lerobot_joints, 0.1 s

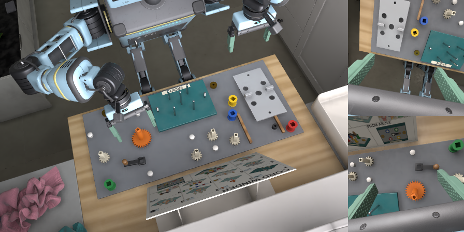R joints 146 44 -86 103 91 -87 55, 582 -194 200, 39 10 -92, 10 -99 -6, 110. L joints 163 40 -86 92 -59 115 -121, 471 225 324, 0 0 -100, 0 -100 0, 110. Torso joints 248. Base. Camera 1017 -133 1062, -45 7 -89, 30 95 -8
{"right_j1.pos": 145.8, "right_j2.pos": 44.1, "right_j3.pos": -86.2, "right_j4.pos": 103.3, "right_j5.pos": 90.5, "right_j6.pos": -87.0, "right_j7.pos": 55.2, "right_grip.pos": 100, "left_j1.pos": 162.9, "left_j2.pos": 40.4, "left_j3.pos": -86.0, "left_j4.pos": 91.5, "left_j5.pos": -59.3, "left_j6.pos": 115.2, "left_j7.pos": -120.8, "left_grip.pos": 100, "t1.pos": 247.7, "forward.pos": 0.0, "left.pos": 0.0, "turn_left.pos": 0.0}

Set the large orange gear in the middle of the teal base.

{"right_j1.pos": 145.0, "right_j2.pos": 43.7, "right_j3.pos": -85.2, "right_j4.pos": 100.5, "right_j5.pos": 95.8, "right_j6.pos": -94.1, "right_j7.pos": 55.3, "right_grip.pos": 100, "left_j1.pos": 162.8, "left_j2.pos": 40.5, "left_j3.pos": -86.0, "left_j4.pos": 91.6, "left_j5.pos": -59.3, "left_j6.pos": 115.1, "left_j7.pos": -120.8, "left_grip.pos": 100, "t1.pos": 248.0, "forward.pos": 0.0, "left.pos": 0.0, "turn_left.pos": 0.0}
